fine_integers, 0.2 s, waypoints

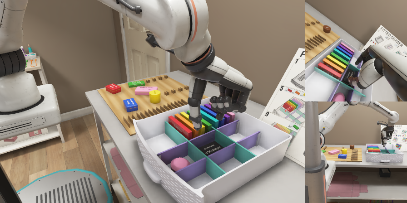R 543 -508 124, -1 4 -100, 100 3 -1, 35, tips 22 27 176, 21 106 178, 9 62 106, -14 57 94, -31 56 85. Base. Camera 214 -832 406, 40 80 -45, 88 -47 -5
54345,-50807,12387,-21609,-22323,-400,3547,2154,2706,17640,2149,10611,17798,923,6155,10557,-1409,5698,9393,-3061,5568,8467,0,0,0

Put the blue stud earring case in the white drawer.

51971,-41263,12464,-17475,-25780,-357,3596,2155,2706,17641,2147,10582,17798,923,6158,10570,-1418,5719,9338,-2980,5584,8409,56,71,0
